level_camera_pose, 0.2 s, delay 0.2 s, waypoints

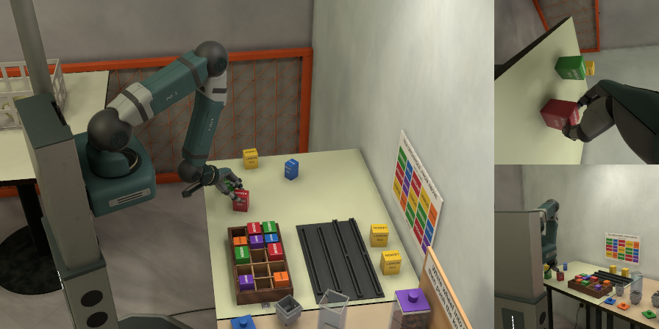R -45 1293 1551, 65 75 -13, 19 0 98, 22, tips 15 21 124, 15 72 125, 6 44 71. Base. Camera 1356, -1 60 80, 100 2 0
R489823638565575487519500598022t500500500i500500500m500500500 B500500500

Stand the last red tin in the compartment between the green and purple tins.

R489823638562577487522500598007t501506499i501495499m500500496
